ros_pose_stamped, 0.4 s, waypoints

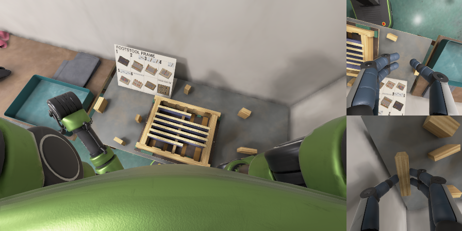R 151 -617 975, 2 1 -100, 50 86 2, 18, tips 0 -18 144, 12 16 147, -12 17 147. L 304 418 1114, 0 0 -100, 15 99 0, 22, tips 0 21 146, 12 -18 146, -12 -19 147. Base. Head 0 69. Camera 87 -1 1778, 36 0 -93, 0 -100 0
right_pose: {position: {x: 0.1509, y: -0.6175, z: 0.9752}, orientation: {x: 0.261, y: 0.965, z: 0.007, w: 0.009}}
right_gripper: {position: 0.0178}
right_thumb: {thumb_x: 0.0000, thumb_y: -0.0182, thumb_z: 0.1443}
right_index: {index_x: 0.0115, index_y: 0.0165, index_z: 0.1468}
right_middle: {middle_x: -0.0115, middle_y: 0.0168, middle_z: 0.1467}
left_pose: {position: {x: 0.3038, y: 0.4178, z: 1.1144}, orientation: {x: -0.076, y: -0.997, z: 0.000, w: 0.001}}
left_gripper: {position: 0.0220}
left_thumb: {thumb_x: 0.0000, thumb_y: 0.0206, thumb_z: 0.1458}
left_index: {index_x: 0.0115, index_y: -0.0182, index_z: 0.1462}
left_middle: {middle_x: -0.0115, middle_y: -0.0188, middle_z: 0.1470}
base: {forward: 0.0000, left: 0.0000, turn_left: 0.000}
head: {pan: -0.002, tilt: 1.201}

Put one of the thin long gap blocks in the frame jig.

right_pose: {position: {x: 0.2206, y: -0.5233, z: 0.9790}, orientation: {x: 0.513, y: 0.858, z: 0.013, w: 0.028}}
right_gripper: {position: 0.0029}
right_thumb: {thumb_x: 0.0000, thumb_y: 0.0028, thumb_z: 0.1353}
right_index: {index_x: 0.0115, index_y: -0.0044, index_z: 0.1383}
right_middle: {middle_x: -0.0115, middle_y: -0.0027, middle_z: 0.1382}
left_pose: {position: {x: 0.3040, y: 0.4179, z: 1.1143}, orientation: {x: -0.076, y: -0.997, z: 0.000, w: 0.001}}
left_gripper: {position: 0.0215}
left_thumb: {thumb_x: 0.0000, thumb_y: 0.0205, thumb_z: 0.1458}
left_index: {index_x: 0.0115, index_y: -0.0184, index_z: 0.1461}
left_middle: {middle_x: -0.0115, middle_y: -0.0187, middle_z: 0.1470}
base: {forward: 0.0001, left: 0.0000, turn_left: 0.000}
